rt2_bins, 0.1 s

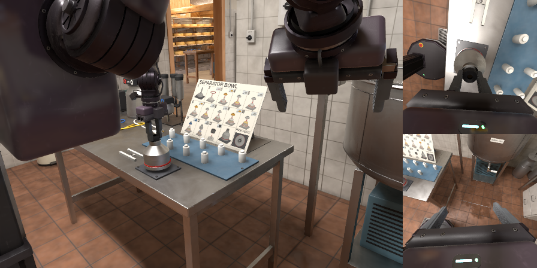R 272 -420 1154, 66 15 -73, 30 -95 8, 110. L 449 251 897, 0 0 -100, 100 8 0, 32. Base. Camera -118 -564 1250, 66 67 -34, 70 -71 -4

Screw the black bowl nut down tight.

0 128 128 128 128 128 128 0 128 128 128 128 128 110 196 128 128 128
